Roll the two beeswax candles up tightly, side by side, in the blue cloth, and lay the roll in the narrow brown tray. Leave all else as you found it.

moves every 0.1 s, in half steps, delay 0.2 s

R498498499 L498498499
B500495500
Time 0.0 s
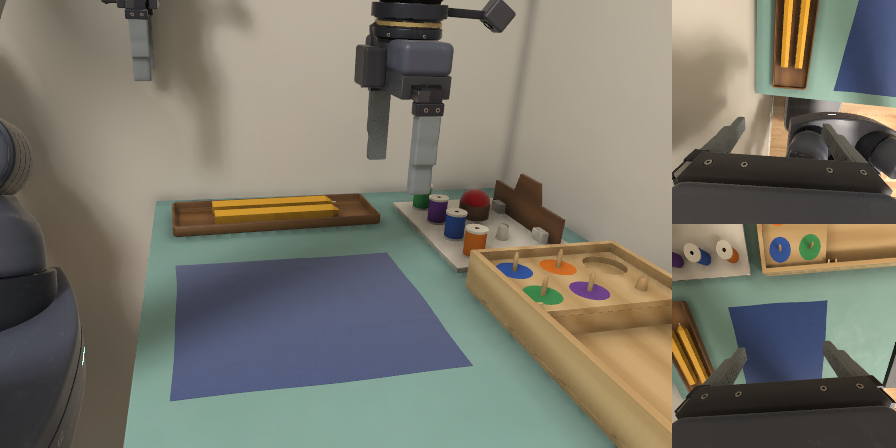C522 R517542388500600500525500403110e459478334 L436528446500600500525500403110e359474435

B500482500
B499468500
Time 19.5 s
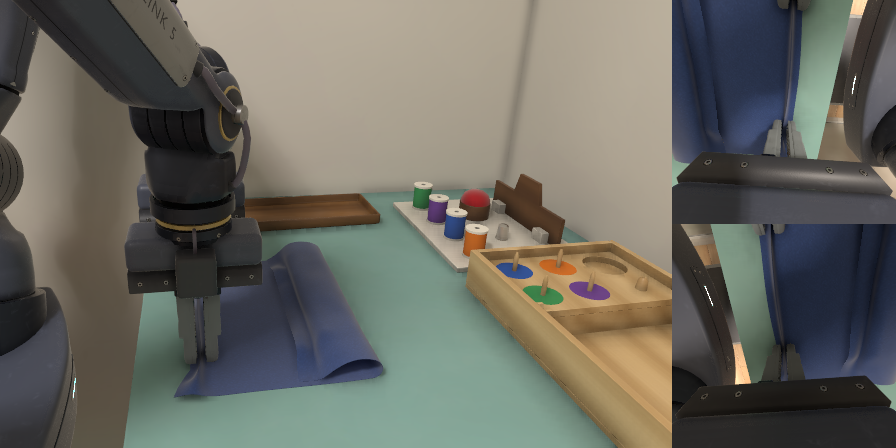C522 R471581362500600500597500523008e455472304 L462581397500600500402500478008e413473433

R505506498500500500497 L505504503500500500497
hold
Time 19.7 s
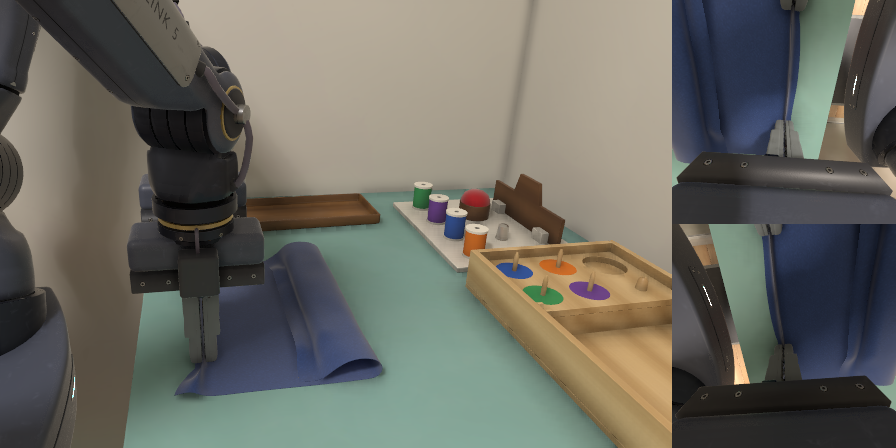C522 R472581362500600501597500523002e455472304 L463581397500600500403500478002e414473433

R501506498
R501506498500500500504 L498504499500500500504
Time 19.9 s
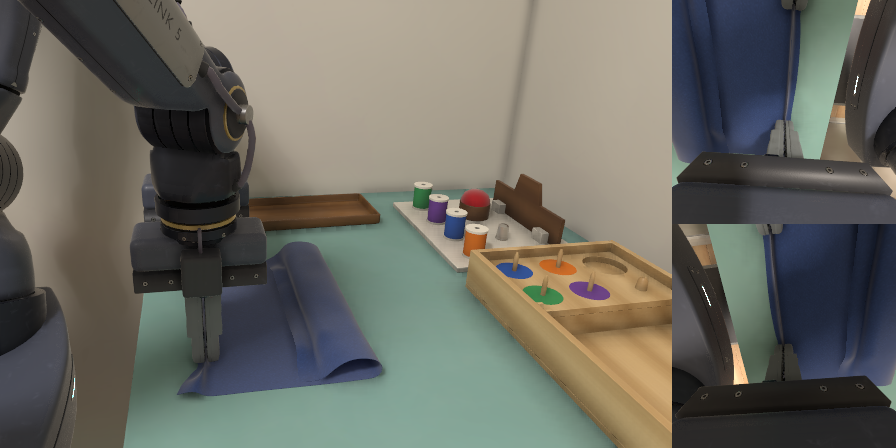C522 R472581362500600501597500523002e455472304 L463581397500600500403500477002e414474433

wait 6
R507490499 L508490502
R519470503497502501500 L519470503
R535444507 L537444507502502501500
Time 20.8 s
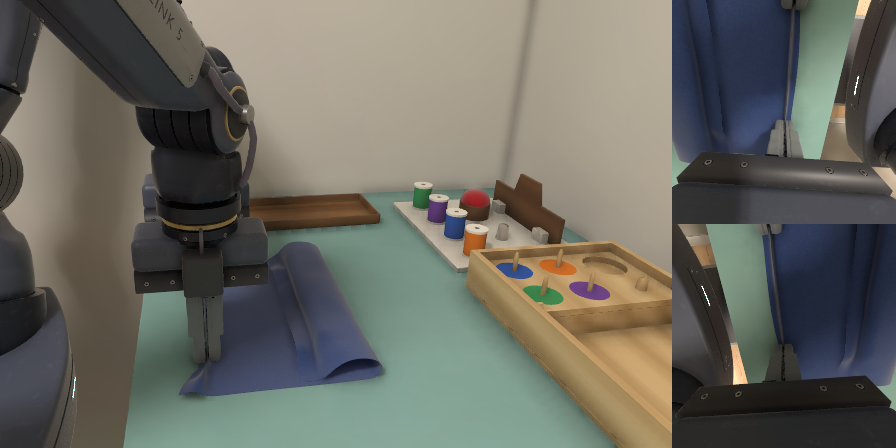C522 R472581362500600501597500523002e456472304 L463581397500600500403500477002e414474433

R548426511 L548426511
R561420513500502500500 L562420514
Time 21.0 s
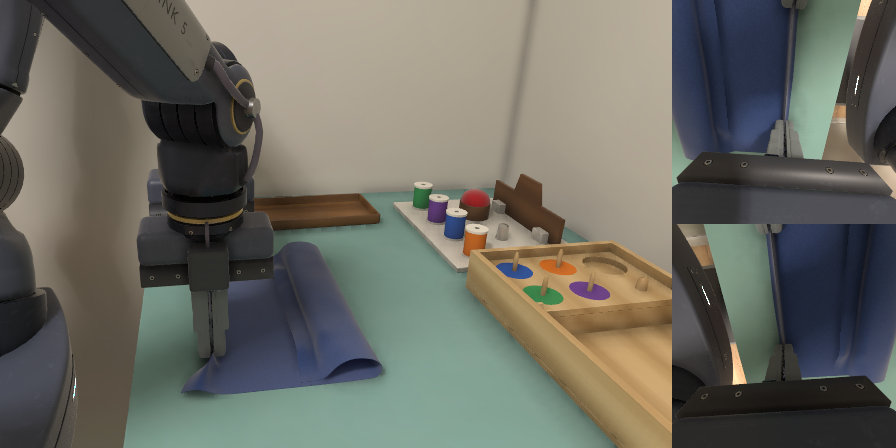C522 R474578363500600500597500523002e455472303 L466578398500600500403500477002e413474433

R571424516 L572424517
R577440517 L580440519
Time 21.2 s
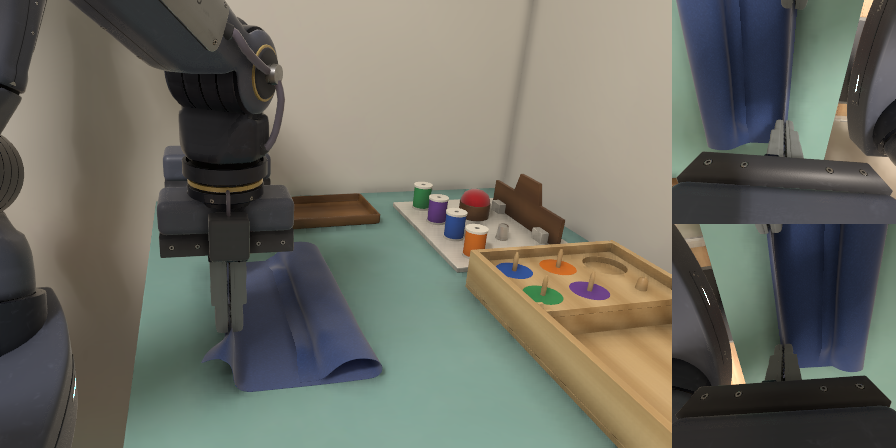C522 R479571364500600500597501522002e455472301 L471571399499600500402500478002e412473433

R582458519 L587458519
R587484519 L588484520
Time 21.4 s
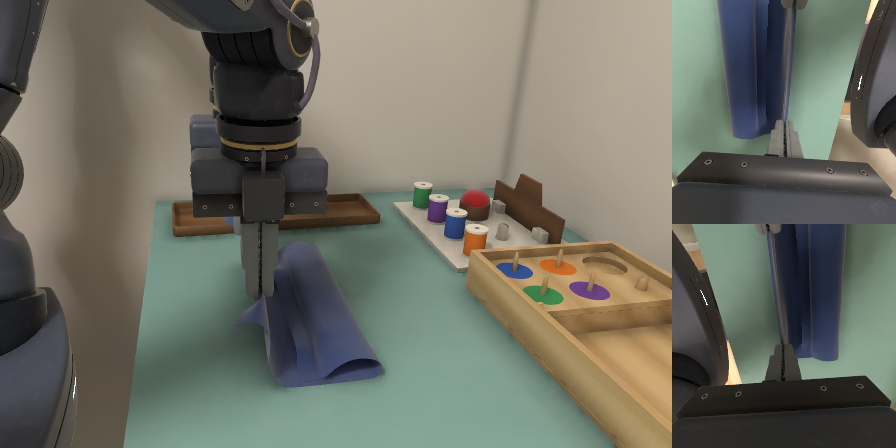C522 R487563365499600500598501522002e455473301 L478563400499600500402499478002e414474433

R587506519 L590508521
R577530517 L580530519
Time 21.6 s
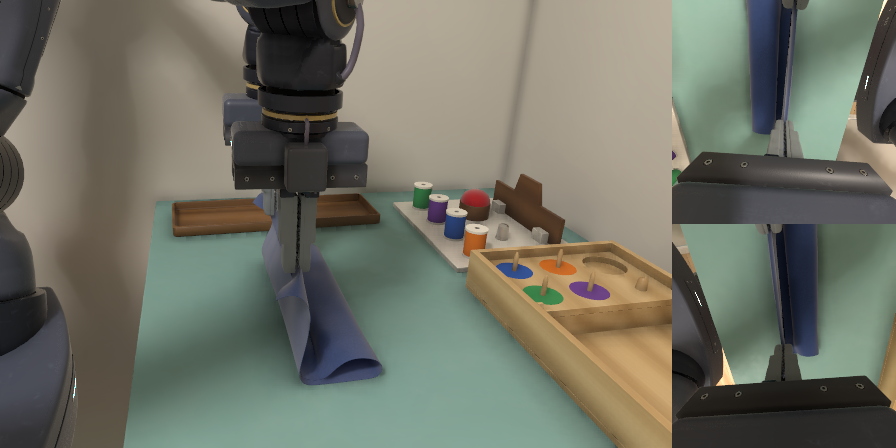C522 R495558367499600500598501522002e459474303 L487558402499600500402499478002e420475434

R567544514 L571544516
R554556512 L556556513
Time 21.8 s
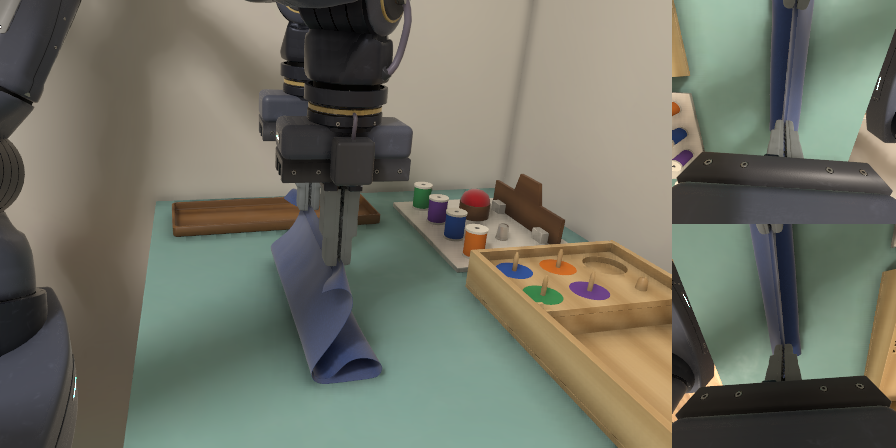C522 R502558369499600499598501522002e464477307 L494558404499600500402499478002e427478434

R540560509 L542560510
R524560506 L526560506
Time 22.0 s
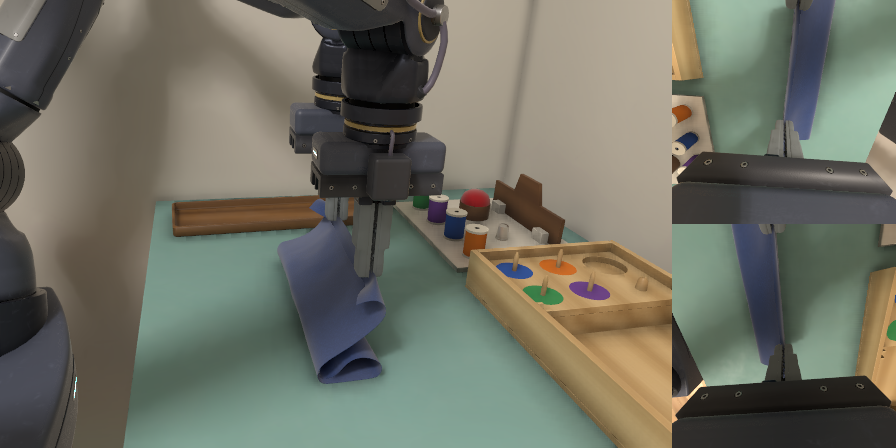C522 R512563371499600499598501522002e469480311 L504563406499600500402499478002e435482434

R513556502 L514556503
R503542499 L503542499
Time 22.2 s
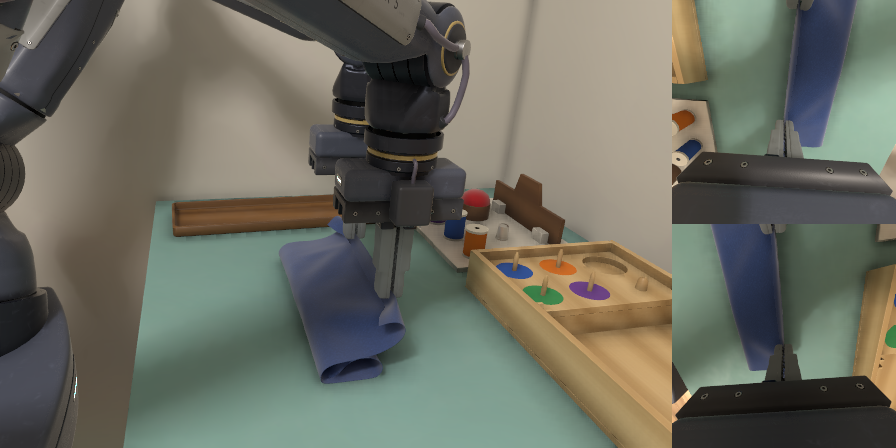C522 R516569372499600499598501522002e473483314 L509569408499600500402499478002e440485434

R498526499 L498526499
R496512498 L496512500
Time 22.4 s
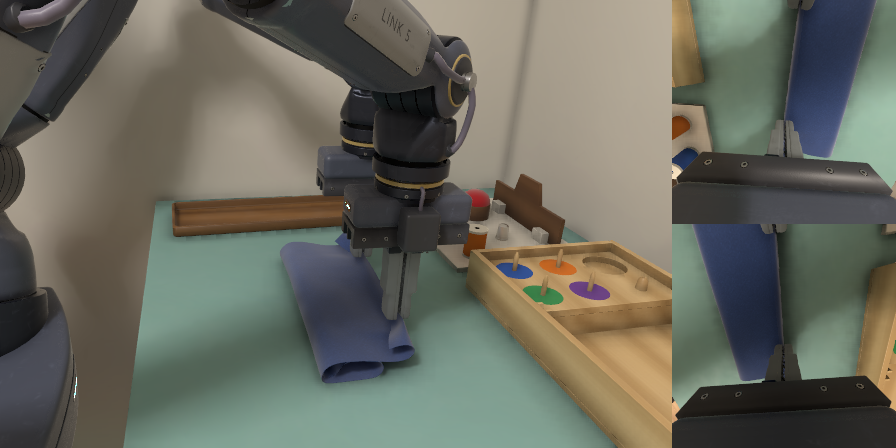C522 R518574373499600499598501522002e475486315 L511574408499600500402499478002e443488434

hold
hold
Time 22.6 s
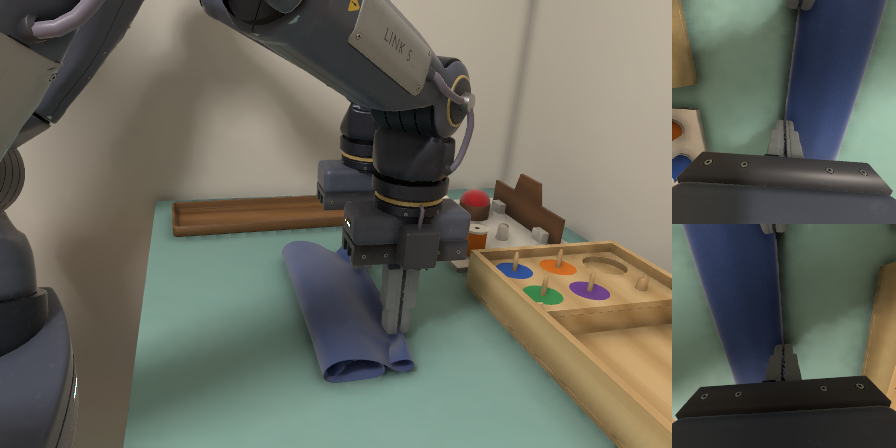C522 R518578373499600499598501522002e476486316 L511578408499600500402499478002e444489434

L498498499
R498498499500500500514 L498498499500500500514
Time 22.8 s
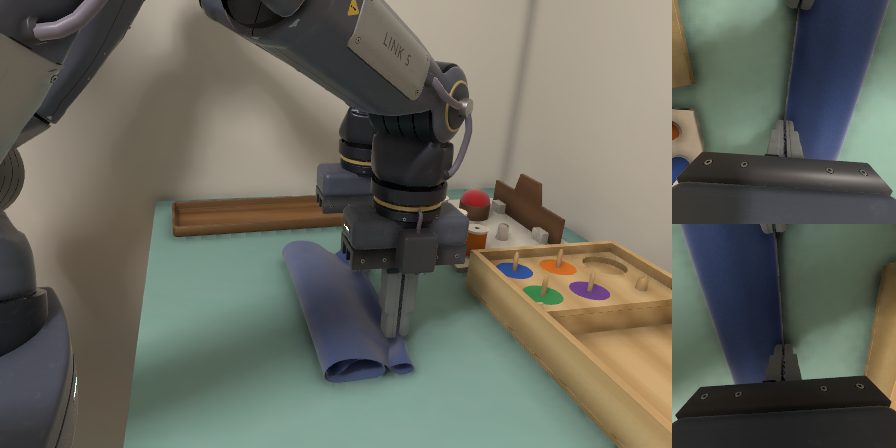C522 R518579373500600500598501522002e476486316 L511579408499600500402500478002e444489434

R500498500 L500498500
L502498501
R502500501
R504496500501500498517 L503498499500500500507
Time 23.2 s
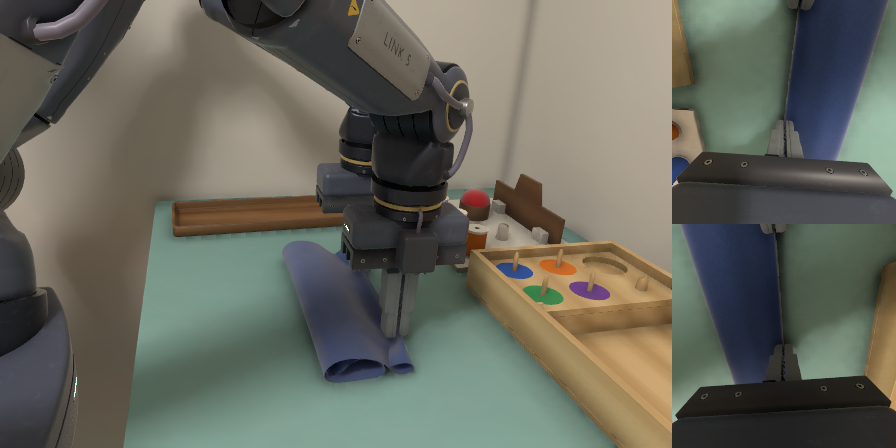C522 R518579373499600500598501522002e476487316 L511579408499600500402500478002e444489434

R506486501 L504486500
R509472500501498498510 L505472498498498499517
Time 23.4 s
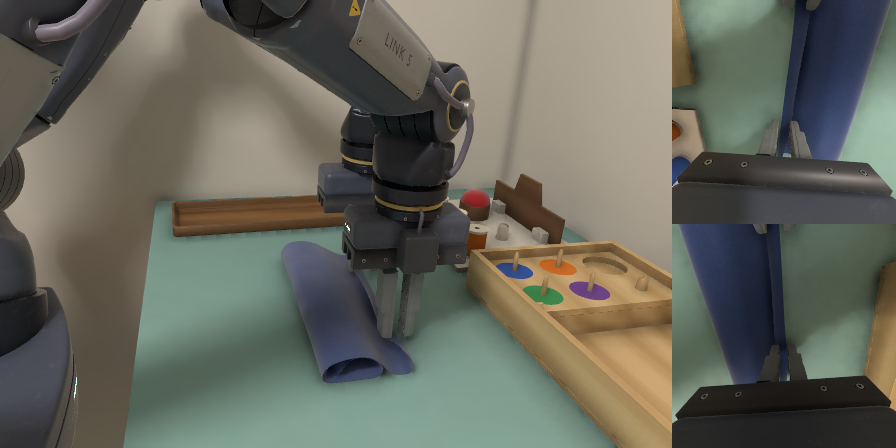C522 R518579373499600500598501522016e476487316 L511579408499600500402499478016e444489434

R505460487 L497462487
R498452465500498500509 L487462473501500498520
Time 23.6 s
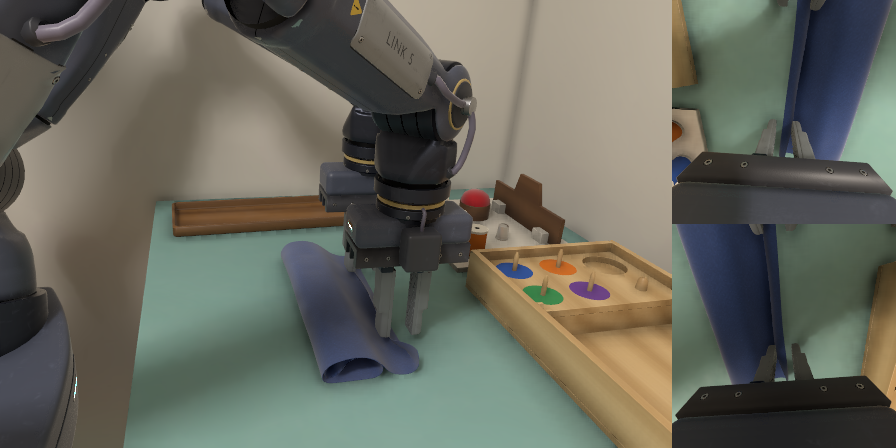C522 R519579373500600500598500522021e476487316 L511579408499600500402499478021e444489434

R485448436 L471464451
R474448415500500500509 L459470439500500500508
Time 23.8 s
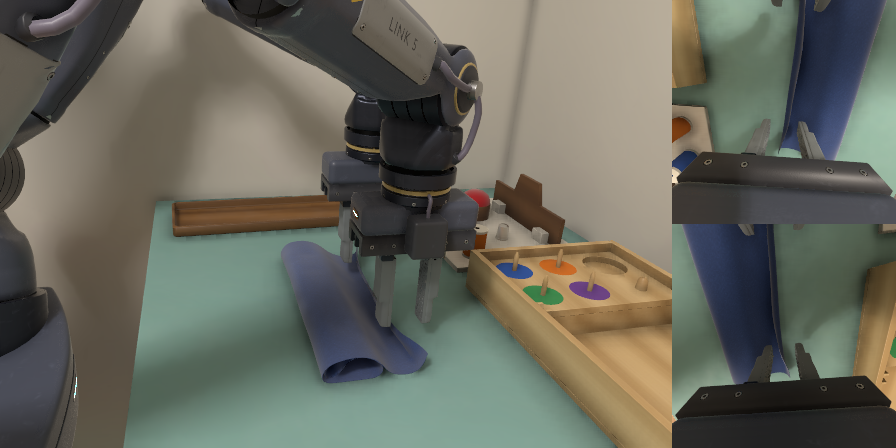C522 R520575373500600500597500522031e475486315 L512576408500600500403500477038e443488434

R461450408 L458480438
R451456412500500500508 L463492450500500500505
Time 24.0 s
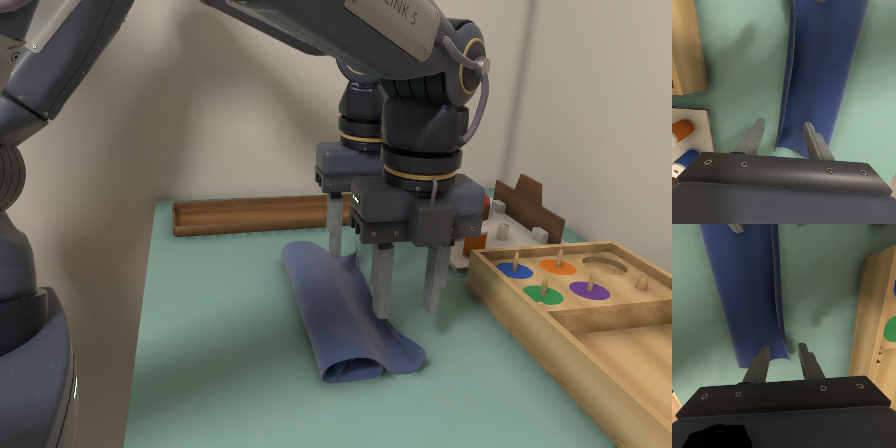C522 R520570369500600500597500523040e472482309 L511572405500600500403500478055e441486432

R443460415 L470500458
R441464418 L474504462
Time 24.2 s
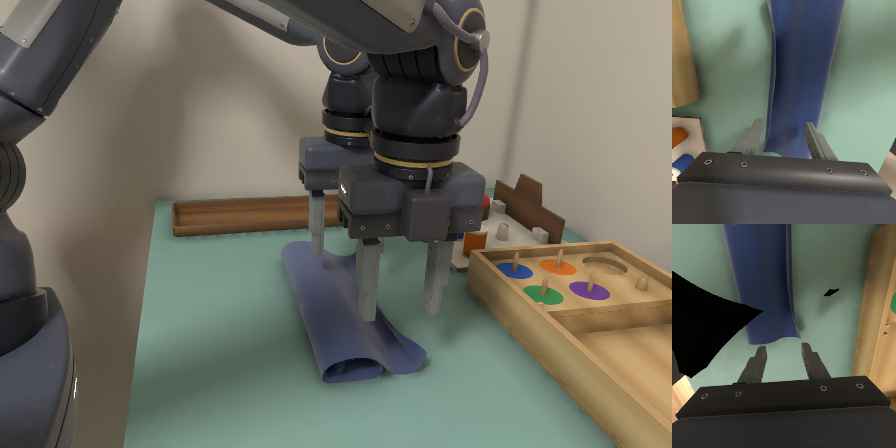C522 R516565359501600500597499523049e466478301 L506569398500600500403500478060e439483430

R447468428 L479506467
R457474444 L482504473
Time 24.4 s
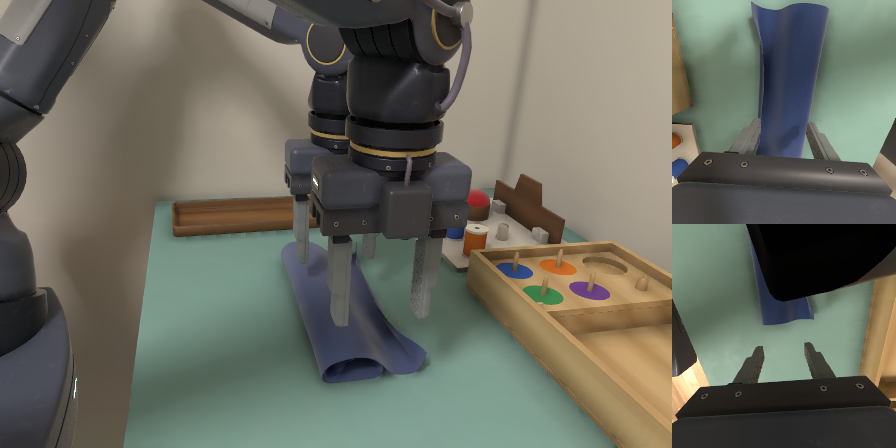C522 R510560348501600501597499523057e458474294 L502569392500600500403500478065e438482429

R474484467 L489502486
R490494488499500502503
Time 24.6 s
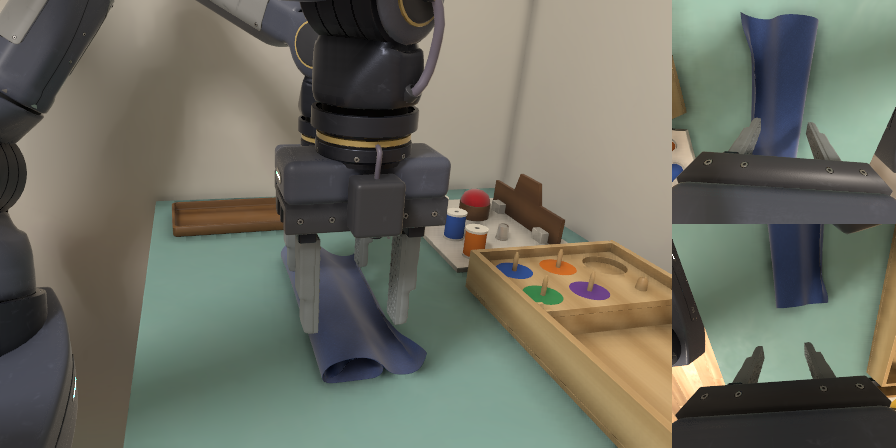C522 R504556340501600501597499523057e451472288 L500569389500600500403500477065e438482428

hold
hold
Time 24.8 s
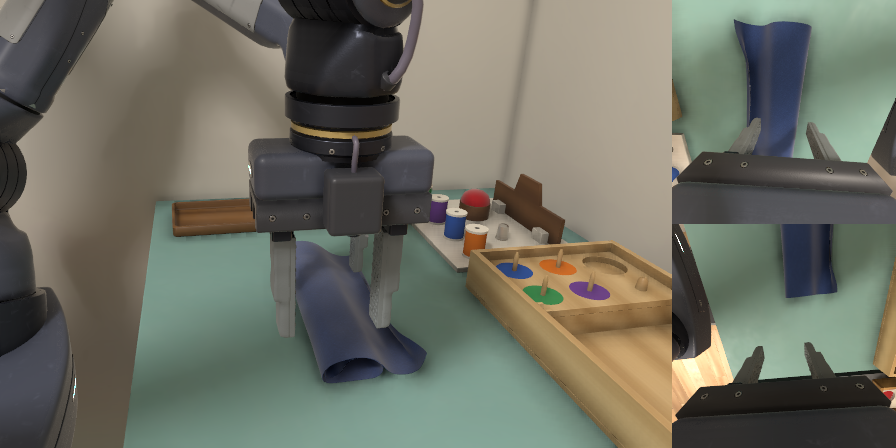C522 R501555336501600501597499523057e446471285 L499570387500600500403500477065e438481427

hold
L498498499
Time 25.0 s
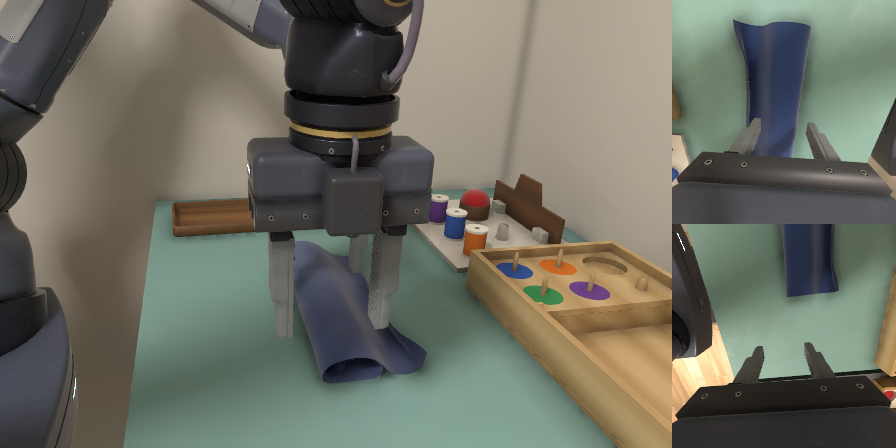C522 R501555336500600500597500523057e446471285 L499570387500600500403500477065e438481427

hold
hold
